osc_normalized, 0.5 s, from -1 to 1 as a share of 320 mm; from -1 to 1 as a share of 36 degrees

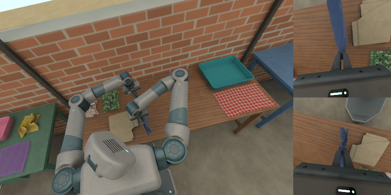R 411 -133 256, 17 -14 -98, -2 99 -14, 10. L 617 -129 257, 0 -14 -99, -2 99 -14, 8. Base. Camera -52 -159 1198, 56 -4 -83, -23 -97 -11

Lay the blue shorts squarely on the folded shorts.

[-0.001, 0.002, 0.000, -0.003, 0.000, 0.000, 0.91, 0.000, 0.003, 0.001, -0.003, 0.000, 0.000, 0.93, 0.001, 0.184, 0.000]
